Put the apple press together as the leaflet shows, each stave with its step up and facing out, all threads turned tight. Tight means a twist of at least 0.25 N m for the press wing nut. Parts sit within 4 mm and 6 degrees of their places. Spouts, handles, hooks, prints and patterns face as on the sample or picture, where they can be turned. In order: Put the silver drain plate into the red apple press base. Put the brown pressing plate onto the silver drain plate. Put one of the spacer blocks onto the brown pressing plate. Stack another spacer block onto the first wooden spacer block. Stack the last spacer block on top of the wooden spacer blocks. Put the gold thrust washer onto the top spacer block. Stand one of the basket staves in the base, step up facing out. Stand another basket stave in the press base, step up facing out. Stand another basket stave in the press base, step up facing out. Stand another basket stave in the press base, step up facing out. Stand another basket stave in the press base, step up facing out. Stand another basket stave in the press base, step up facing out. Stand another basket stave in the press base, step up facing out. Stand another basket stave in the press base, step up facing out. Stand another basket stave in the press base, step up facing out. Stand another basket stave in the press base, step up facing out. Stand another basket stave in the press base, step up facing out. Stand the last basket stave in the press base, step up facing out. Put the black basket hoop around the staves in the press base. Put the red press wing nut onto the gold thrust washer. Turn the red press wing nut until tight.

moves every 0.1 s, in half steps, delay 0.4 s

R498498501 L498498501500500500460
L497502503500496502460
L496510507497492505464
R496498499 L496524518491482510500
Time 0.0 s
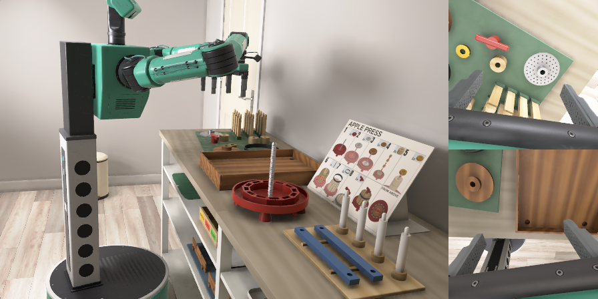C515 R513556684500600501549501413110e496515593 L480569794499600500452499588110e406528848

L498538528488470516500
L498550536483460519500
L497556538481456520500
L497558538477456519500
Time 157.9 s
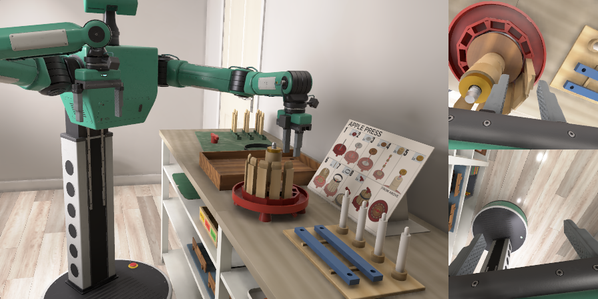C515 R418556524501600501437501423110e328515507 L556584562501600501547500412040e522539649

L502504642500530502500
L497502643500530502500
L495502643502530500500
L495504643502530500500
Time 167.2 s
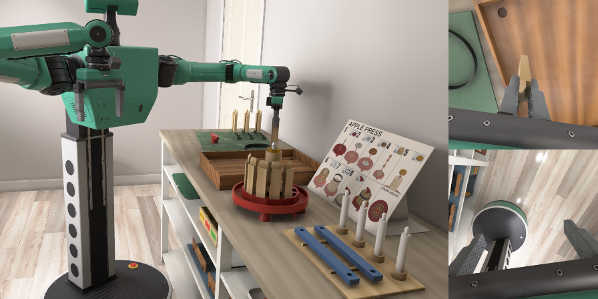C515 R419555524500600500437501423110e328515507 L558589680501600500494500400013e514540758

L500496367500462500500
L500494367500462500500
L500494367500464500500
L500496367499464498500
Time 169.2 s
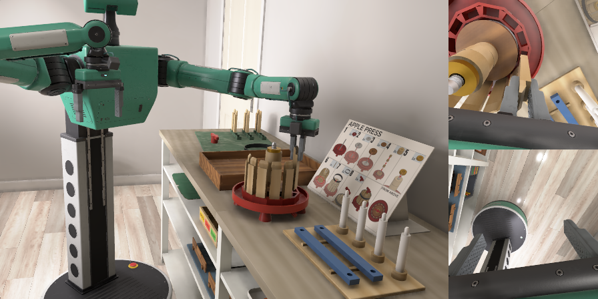C515 R419556524501600500437501423110e328515507 L560591560501600502588500453013e518541643

L499498504
L499498506
L500498508
L500498508
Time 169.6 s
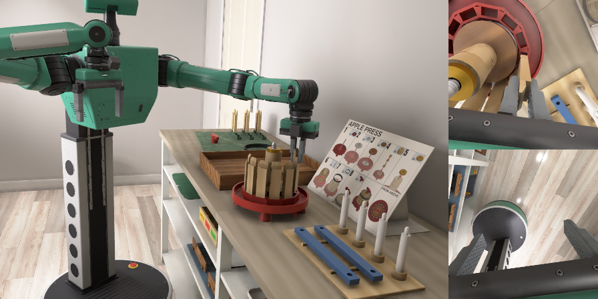C515 R418556524501600501437501423110e327515507 L560591560501600501588500453013e518541643

hold
hold
L497504503500498500500
L498512501
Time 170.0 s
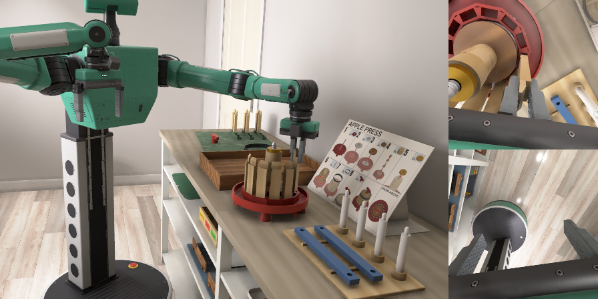C515 R419556524501600501437501423110e327515507 L560591560501600501588500453013e518541644

L500514502
L500514502500500498500
L499516504
L497518505
L497520505
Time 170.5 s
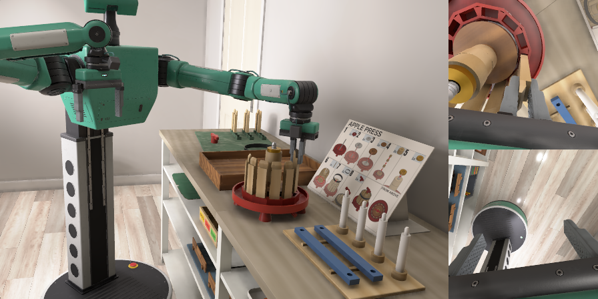C515 R419556524501600500437501423110e327515507 L560593560501600502588500453013e518542643

L499520504
L499516504
L499508504
L497502503
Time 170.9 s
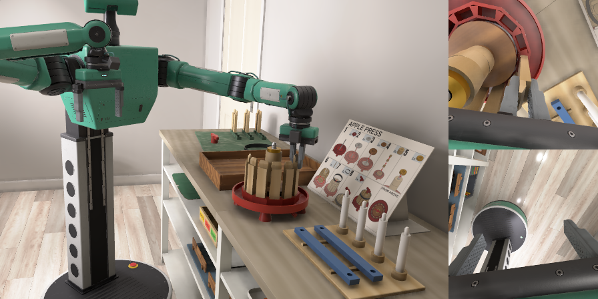C515 R419556524501600501437501423110e327515507 L560596560501600502588500453013e518544643

hold
hold
hold
L499502504500500502527
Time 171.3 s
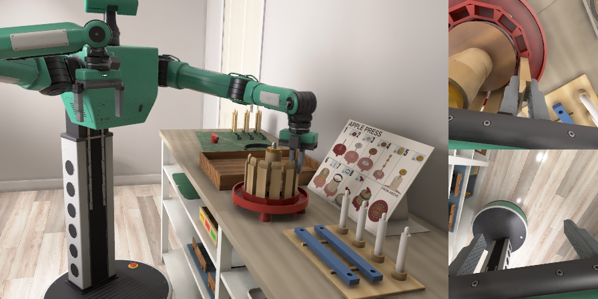C515 R419556524501600500437501423110e327515507 L560600560501600502588500453013e518545643

hold
L499502504500500500500
L499498504
hold
hold
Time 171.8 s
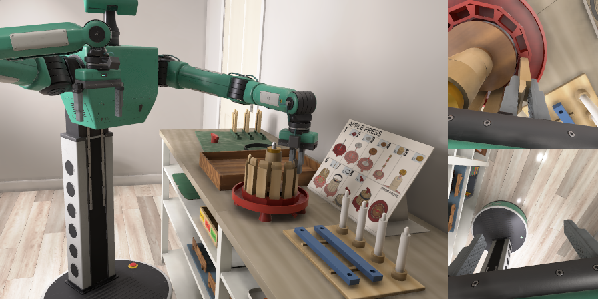C515 R419556524501600500437501423110e327515507 L560600560501600502588500453023e518546643

hold
hold
L497482503
L497462503
